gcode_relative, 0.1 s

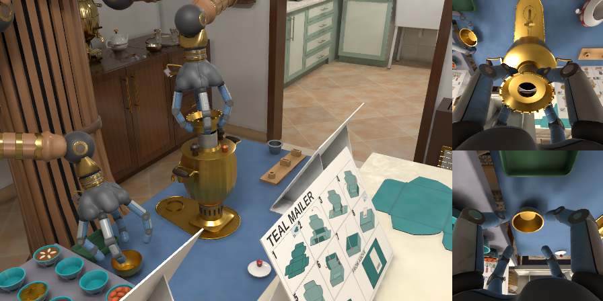R 576 -316 786, 37 0 -93, 66 70 27, 104, tips 0 -62 179, 62 0 179, 0 62 179, -62 0 179. L 634 -11 1033, 13 -3 -99, -69 72 -11, 63, tips 0 39 178, 40 0 178, 0 -43 178, -41 0 178. Base. Camera 1306 -900 1504, -50 74 -45, 83 55 -2

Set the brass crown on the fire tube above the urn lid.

T1 G91 G1 X0.0 Y0.0 Z0.0 A0.0 B0.0 C0.0 S104.4
T2 G91 G1 X1.6 Y-0.2 Z-1.1 A0.0 B0.0 C0.0 S48.1
